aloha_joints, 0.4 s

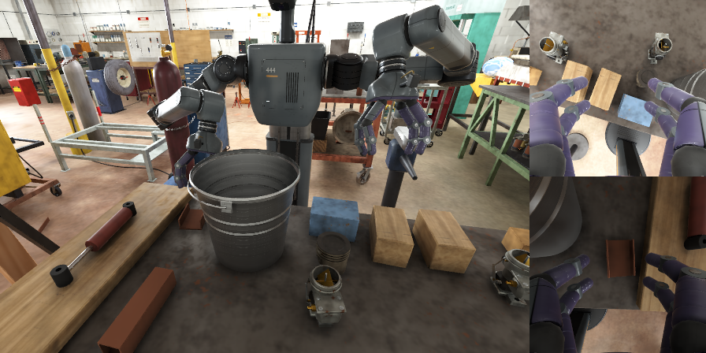R joints 12 59 -16 137 -134 100 -55, 471 -218 125, 37 -10 -92, 14 -98 16, 89, tips 22 -54 176, 22 54 176, -22 54 176, -22 -54 176. L joints 74 93 -53 128 -96 89 -38, 497 334 310, 41 10 -91, 28 -96 2, 96, tips 22 58 176, 22 -58 176, -22 -58 176, -22 58 176. Torso joints 746. Camera 1146 169 558, -85 -21 -48, -23 97 -1
[1.289, 1.615, -0.932, 2.241, -1.667, 1.561, -0.663, 0.64, 0.022, 0.058, 0.176, 0.022, -0.058, 0.176, -0.022, -0.058, 0.176, -0.022, 0.058, 0.176, 0.205, 1.028, -0.281, 2.398, -2.343, 1.743, -0.957, 0.59, 0.022, -0.054, 0.176, 0.022, 0.054, 0.176, -0.022, 0.054, 0.176, -0.022, -0.054, 0.176, 0.746]

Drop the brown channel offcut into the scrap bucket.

[1.288, 1.618, -0.934, 2.244, -1.668, 1.557, -0.662, 0.64, 0.022, 0.058, 0.176, 0.022, -0.058, 0.176, -0.022, -0.058, 0.176, -0.022, 0.058, 0.176, 0.359, 0.936, -0.435, 2.146, -2.278, 1.804, -1.052, 0.59, 0.022, -0.055, 0.176, 0.022, 0.055, 0.176, -0.022, 0.055, 0.176, -0.022, -0.055, 0.176, 0.747]
